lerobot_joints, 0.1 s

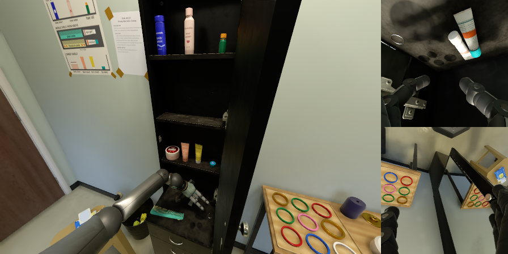R joints 27 121 37 134 -71 68 51, 279 -242 656, 21 31 -93, -44 87 20, 126, tips 0 -75 145, 23 74 147, 0 74 147, -23 74 147. L joints 40 27 -38 63 -52 -22 -48, 696 158 101, 42 -43 -80, 67 74 -5, 41, tips 0 31 145, 23 -99 132, 0 -28 147, -23 -103 129. Torso joints 690. Base. Head 17 25. Camera 141 27 846, 86 27 -43, 30 -95 0
{"right_j1.pos": 27.1, "right_j2.pos": 121.3, "right_j3.pos": 36.9, "right_j4.pos": 134.5, "right_j5.pos": -71.0, "right_j6.pos": 67.6, "right_j7.pos": 50.9, "right_grip.pos": 100, "right_thumb_x.pos": 0.0, "right_thumb_y.pos": -75.3, "right_thumb_z.pos": 145.1, "right_index_x.pos": 23.0, "right_index_y.pos": 73.6, "right_index_z.pos": 146.7, "right_middle_x.pos": 0.0, "right_middle_y.pos": 73.6, "right_middle_z.pos": 146.7, "right_ring_x.pos": -23.0, "right_ring_y.pos": 73.6, "right_ring_z.pos": 146.7, "left_j1.pos": 39.5, "left_j2.pos": 26.6, "left_j3.pos": -37.7, "left_j4.pos": 62.7, "left_j5.pos": -52.0, "left_j6.pos": -22.3, "left_j7.pos": -48.4, "left_grip.pos": 33, "left_thumb_x.pos": 0.0, "left_thumb_y.pos": 30.6, "left_thumb_z.pos": 144.8, "left_index_x.pos": 23.0, "left_index_y.pos": -98.9, "left_index_z.pos": 132.5, "left_middle_x.pos": 0.0, "left_middle_y.pos": -28.5, "left_middle_z.pos": 146.6, "left_ring_x.pos": -23.0, "left_ring_y.pos": -102.9, "left_ring_z.pos": 128.8, "t1.pos": 689.8, "forward.pos": 0.0, "left.pos": 0.0, "turn_left.pos": 0.0, "pan.pos": 17.3, "tilt.pos": 25.1}

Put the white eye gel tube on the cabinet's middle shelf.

{"right_j1.pos": 27.0, "right_j2.pos": 121.3, "right_j3.pos": 36.8, "right_j4.pos": 134.4, "right_j5.pos": -71.0, "right_j6.pos": 67.5, "right_j7.pos": 50.8, "right_grip.pos": 100, "right_thumb_x.pos": 0.0, "right_thumb_y.pos": -75.3, "right_thumb_z.pos": 145.1, "right_index_x.pos": 23.0, "right_index_y.pos": 73.6, "right_index_z.pos": 146.8, "right_middle_x.pos": 0.0, "right_middle_y.pos": 73.6, "right_middle_z.pos": 146.8, "right_ring_x.pos": -23.0, "right_ring_y.pos": 73.6, "right_ring_z.pos": 146.8, "left_j1.pos": 42.1, "left_j2.pos": 22.9, "left_j3.pos": -39.9, "left_j4.pos": 53.1, "left_j5.pos": -48.7, "left_j6.pos": -19.3, "left_j7.pos": -53.4, "left_grip.pos": 33, "left_thumb_x.pos": 0.0, "left_thumb_y.pos": 30.2, "left_thumb_z.pos": 144.7, "left_index_x.pos": 23.0, "left_index_y.pos": -102.1, "left_index_z.pos": 129.6, "left_middle_x.pos": 0.0, "left_middle_y.pos": -27.9, "left_middle_z.pos": 146.9, "left_ring_x.pos": -23.0, "left_ring_y.pos": -103.1, "left_ring_z.pos": 129.2, "t1.pos": 689.8, "forward.pos": 0.0, "left.pos": 0.0, "turn_left.pos": 0.0, "pan.pos": 17.3, "tilt.pos": 25.0}
